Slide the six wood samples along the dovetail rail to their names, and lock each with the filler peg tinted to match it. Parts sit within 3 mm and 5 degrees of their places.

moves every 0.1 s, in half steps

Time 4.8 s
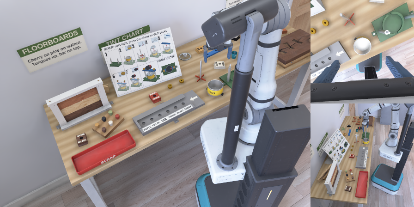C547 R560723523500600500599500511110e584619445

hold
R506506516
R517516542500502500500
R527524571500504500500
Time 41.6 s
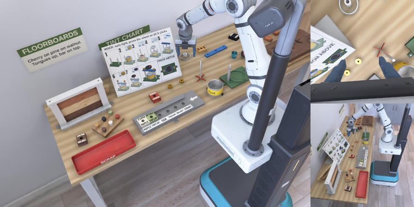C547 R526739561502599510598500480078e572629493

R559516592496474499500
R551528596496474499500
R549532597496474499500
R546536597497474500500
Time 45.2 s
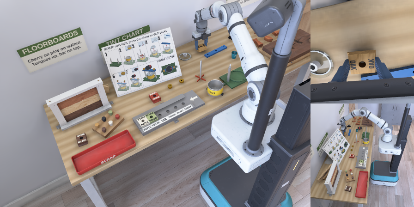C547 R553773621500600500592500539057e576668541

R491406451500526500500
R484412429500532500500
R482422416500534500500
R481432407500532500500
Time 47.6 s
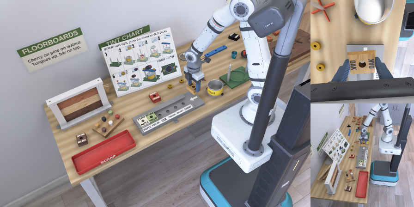C547 R529761509500600501554500416057e572625479

R496564482499514502500
R499536494
hold
hold
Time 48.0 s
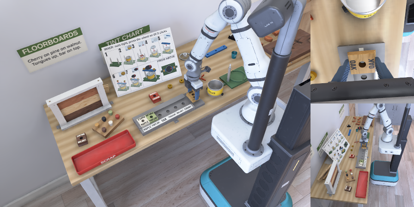C547 R529769507500600500548500413057e565628482

hold
R499500502
hold
R500504500
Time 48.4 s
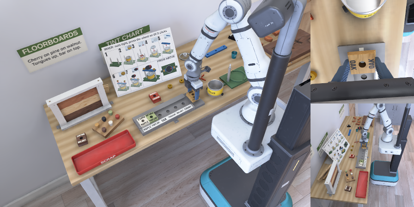C547 R529769507500600500549500413057e565628483

R499514502
R497518500
R496516499
R491508496
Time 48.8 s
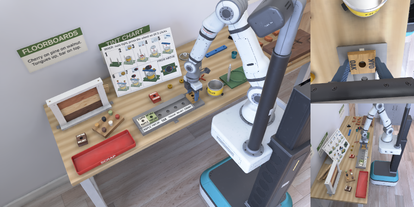C547 R528772507500600500549500413057e562630484

R486504492
R483500490
R483500490
R475500487
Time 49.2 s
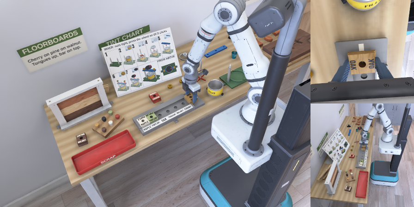C547 R525773505500600500549500413057e560630483

R466500483
R452500475
R437500467
R423500459
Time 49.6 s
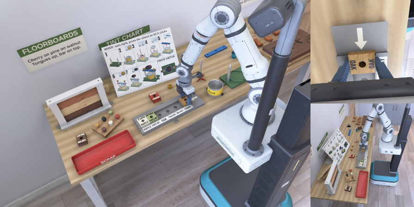C547 R516773500501600500549499413057e555632481

R411500453502500501500
R406500449
R406500449
R411500453
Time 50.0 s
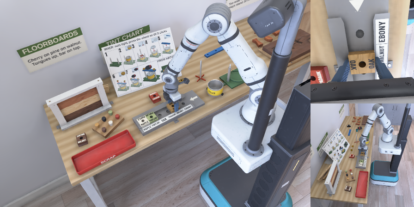C547 R498773490501600500548499412057e546636475

R420500457
R436500466
R452500475
R466500483
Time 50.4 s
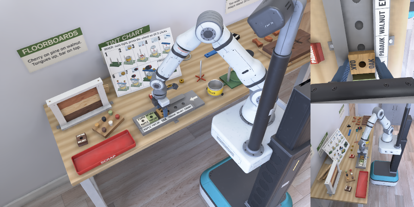C547 R484773482500600500548500413057e539640471

R477500488
R485500494
hold
R496500499
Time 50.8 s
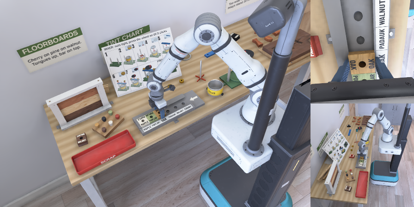C547 R481773481501600500548500413057e538641470

hold
hold
R497500500500500500515
R499500502
hold
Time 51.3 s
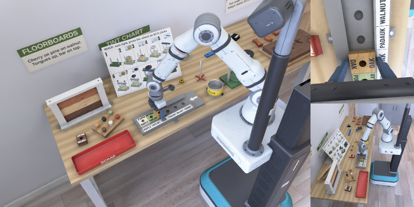C547 R481773481501600500548499413067e538641470

hold
hold
hold
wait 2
R501468506500500500506
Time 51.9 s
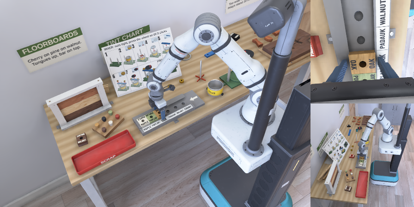C547 R481773481501600500548500413072e538641470

R497440518
R491434550500502500500
R485454583501504498500
R480478606501504498500
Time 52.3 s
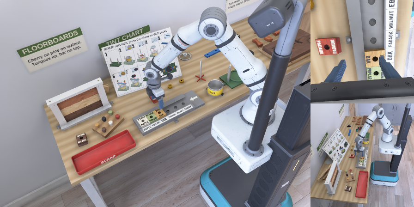C547 R479761493501600500547500412078e543638473

R478494612500504500500
R479506611
R481518602500502500500
R488536568502502501500
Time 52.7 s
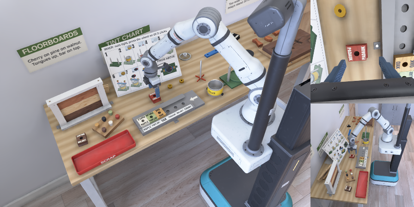C547 R475763514501600499545499411078e540643485

R494548533502502501500
R497534508
R499514502
hold
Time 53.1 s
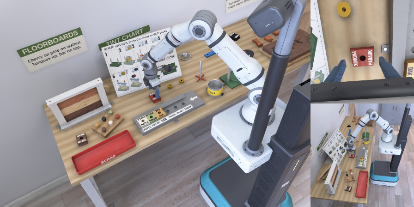C547 R474769517501600500545500411078e536648488

hold
R500514497
R500530497
R501538498
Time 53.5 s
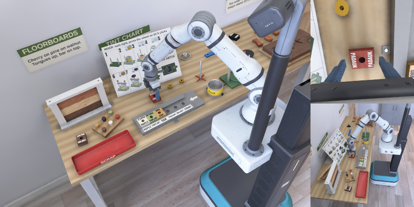C547 R474773516500600500545500411078e535649488

R501534498500500500460
R500520500499502502460
R500510500500500500460
R500502500500500500460
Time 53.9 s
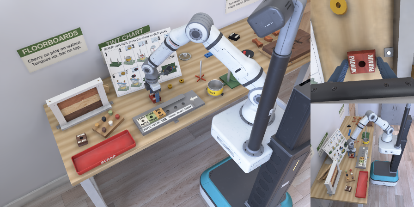C547 R474777516500600500545500411063e533651489

R501500498500500500460
R500500500500500500460
R500500500500500500490
R500500500500500500490
R500498500500500500490
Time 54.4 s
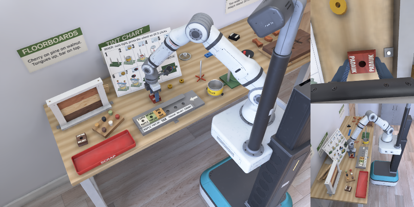C547 R474777516500600500545500410057e533652489

hold
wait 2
R501468498
R506436499
R532416493
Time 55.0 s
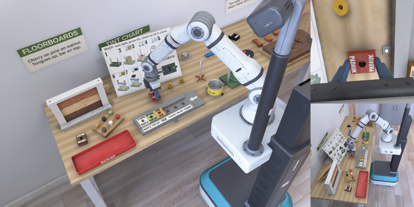C547 R474771516500600500545500410057e536648488

R561424490500498500500
R588444484
R603466480500498500500
R611484479500498500500
